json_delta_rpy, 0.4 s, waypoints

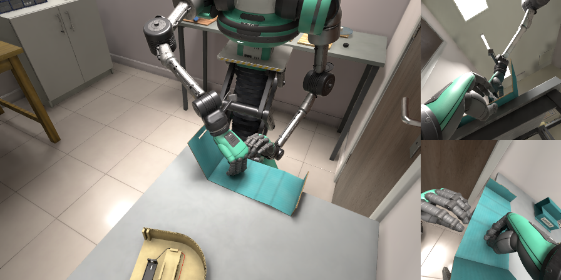R 516 108 817, -4 -5 -100, 25 97 -6, 0, tips 12 44 123, 23 48 125, 4 53 124, -13 51 122, -27 53 109. L 435 120 800, 95 -30 5, 6 2 -100, 27, tips 13 -30 124, 21 -72 126, 3 -72 125, -12 -75 121, -29 -73 109. Base. Camera 1034 248 1405, -68 -29 -67, -40 92 1

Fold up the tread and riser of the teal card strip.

{"right": {"position": {"x": -0.9, "y": -1.4, "z": -7.0}, "rotation": {"roll": -0.4, "pitch": 0.3, "yaw": 0.1}, "thumb": {"thumb_x": 1.8, "thumb_y": 1.8, "thumb_z": -0.2}, "index": {"index_x": 0.4, "index_y": 1.3, "index_z": 0.8}, "middle": {"middle_x": 0.1, "middle_y": -0.1, "middle_z": 0.9}, "ring": {"ring_x": 0.0, "ring_y": 0.1, "ring_z": 0.0}, "little": {"little_x": 0.1, "little_y": 0.1, "little_z": 0.0}}, "left": {"position": {"x": -8.2, "y": 62.4, "z": 0.9}, "rotation": {"roll": -0.4, "pitch": 0.0, "yaw": 4.1}, "grip": 0.37, "thumb": {"thumb_x": 1.7, "thumb_y": 8.1, "thumb_z": 1.3}, "index": {"index_x": 0.0, "index_y": 0.7, "index_z": -0.1}, "middle": {"middle_x": 1.0, "middle_y": 0.0, "middle_z": 0.0}, "ring": {"ring_x": -0.8, "ring_y": 1.7, "ring_z": 0.5}, "little": {"little_x": 0.7, "little_y": -1.0, "little_z": 0.5}}}
